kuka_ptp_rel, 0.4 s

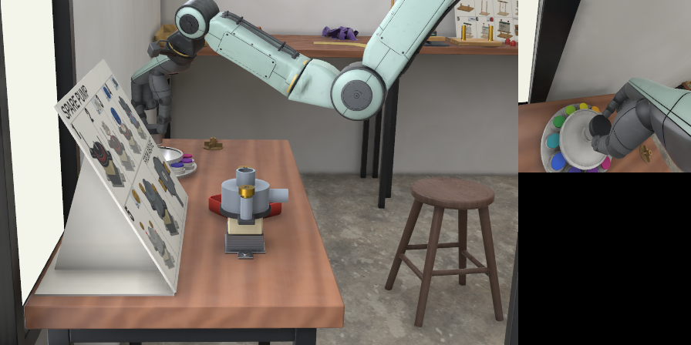R joints 8 24 94 -19 -85 28, 702 -136 102, 1 0 -100, 77 -64 1, 24, tips 19 26 148, 20 86 150, 8 54 77, -13 52 68. Torso joints 647. Base. Camera 331 1424 466, 9 -96 -28, -100 -10 2

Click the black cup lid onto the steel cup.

PTP_REL {A1 -0.02, A2 -0.31, A3 -0.63, A4 -0.04, A5 0.85, A6 0.31}
GRIP(9.8)
SET_index({index_x 0.0, index_y -1.2, index_z -1.1})
